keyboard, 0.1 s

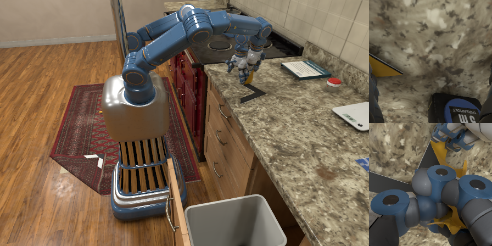R 333 509 1118, 4 96 28, 54 -25 80, 0, tips 0 5 99, 20 -5 102, -21 -3 104. L 294 608 1247, -1 100 4, -49 -5 87, 115, tips 0 72 115, 16 -70 118, -15 -71 118. Camera 1548, 0 61 80, 100 1 0

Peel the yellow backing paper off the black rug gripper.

R> f2 w1 L> x11 index -1 -1 -1
